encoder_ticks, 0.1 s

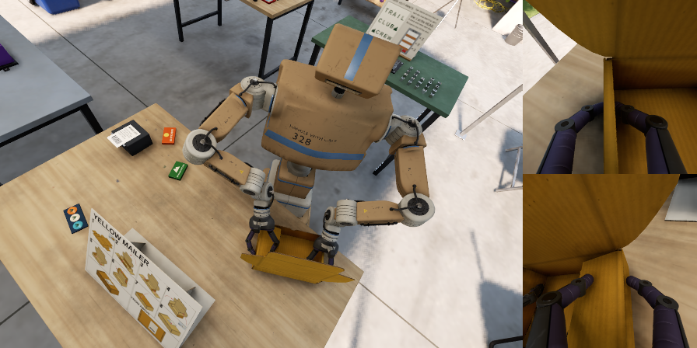R joints 89 26 -113 113 -38 -54 -105, 485 -106 71, 71 25 -66, 2 -94 -34, 48, tips 0 -32 146, 0 32 147. L joints 84 11 -112 99 -63 -55 -95, 492 121 21, 70 -1 -71, 1 -100 2, 4, tips 0 10 143, 0 -11 144. Torso joints 472. Base. Camera 721 -193 952, -54 2 -84, -20 97 15
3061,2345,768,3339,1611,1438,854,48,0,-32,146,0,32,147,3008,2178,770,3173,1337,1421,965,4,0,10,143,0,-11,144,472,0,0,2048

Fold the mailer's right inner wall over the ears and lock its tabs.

3044,2227,795,3273,1373,1393,995,45,0,-32,146,0,30,147,2999,2174,755,3168,1353,1396,960,0,0,4,141,0,2,139,472,0,0,2048
